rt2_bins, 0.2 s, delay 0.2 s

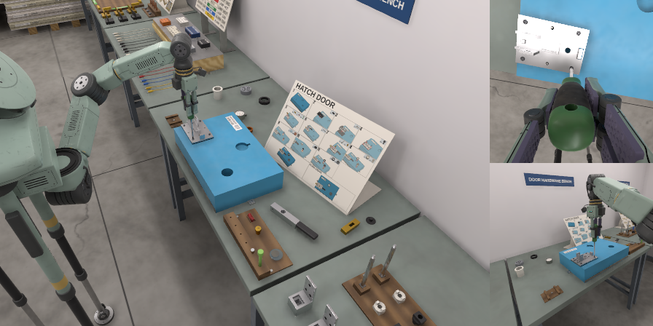R 694 184 251, 0 0 -100, 19 -98 0, 30. Base. Camera 349 -979 1042, 33 67 -67, 89 -45 0

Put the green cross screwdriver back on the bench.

0 129 128 138 128 128 128 253 128 128 128
